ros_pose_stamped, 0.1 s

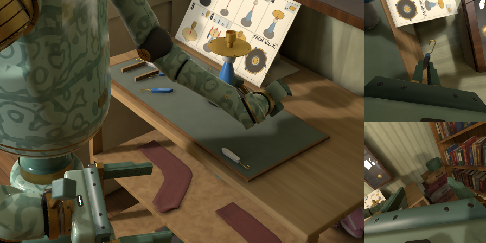R 359 -391 1085, 87 49 -7, 46 -85 -25, 110. L 519 405 838, 35 92 -19, 59 -6 80, 12. Base. Camera 513 -1008 1656, -15 81 -56, 98 21 4
right_pose: {position: {x: 0.3593, y: -0.3912, z: 1.0845}, orientation: {x: -0.725, y: -0.097, z: -0.633, w: 0.255}}
right_gripper: {position: 0.1100}
left_pose: {position: {x: 0.5189, y: 0.4054, z: 0.8381}, orientation: {x: -0.360, y: -0.681, z: -0.633, w: 0.080}}
left_gripper: {position: 0.0123}
base: {forward: 0.0000, left: 0.0000, turn_left: 0.000}

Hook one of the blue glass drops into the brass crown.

right_pose: {position: {x: 0.3591, y: -0.3910, z: 1.0847}, orientation: {x: -0.725, y: -0.097, z: -0.633, w: 0.255}}
left_pose: {position: {x: 0.5058, y: 0.4233, z: 0.8429}, orientation: {x: -0.458, y: -0.658, z: -0.567, w: 0.189}}
left_gripper: {position: 0.0000}
